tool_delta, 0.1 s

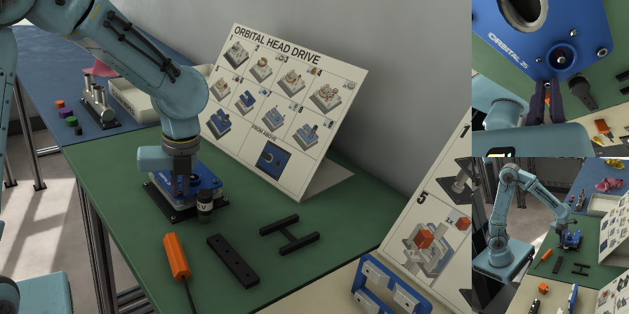R -75 475 657, 2 100 0, 99 -2 14, 8. Base. Camera 542, 3 52 85, 100 -5 0

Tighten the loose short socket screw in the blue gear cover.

R500494499501500549492 B500500500
